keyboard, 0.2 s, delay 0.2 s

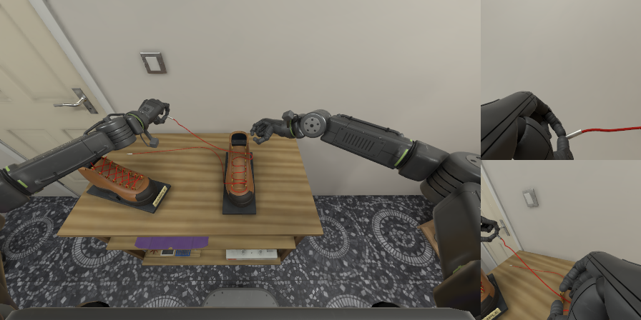R 38 406 430, -76 61 -23, -23 8 97, 6, tips 14 26 91, 15 53 92, 6 37 62, -8 34 56, -18 33 50. L -261 383 526, 6 75 66, -37 63 -68, 0, tips 14 -32 90, 16 -44 92, 6 -36 57, -8 -35 51, -18 -34 46. Base. Head 0 50. Camera 714, 0 77 64, 100 0 0

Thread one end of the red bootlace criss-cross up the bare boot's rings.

R> a14 r7 s3 q2 j4 L> a24 f23 w3 i1 l5 thumb 1 -1 1 index 1 1 -1
